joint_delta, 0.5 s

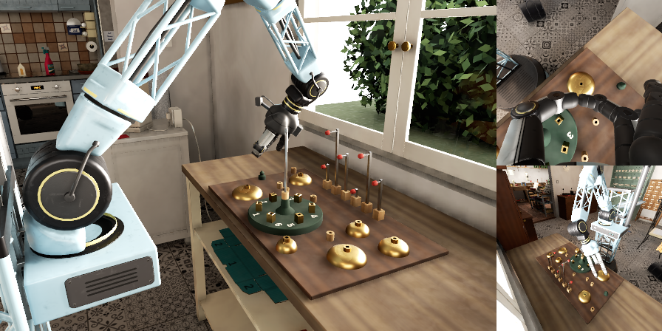R joints 4 35 25 101 20 61 -31, 614 287 164, -35 44 -83, 79 62 -1, 0, tips 0 -13 158, 30 116 164, 0 7 159, -30 116 164. Torso joints 422. Base. Camera 41 -703 529, 45 83 -33, 88 -48 -2

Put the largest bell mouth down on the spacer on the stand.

R470552509454436543442522t500490500i500509492m500514501r500509492 B500500500
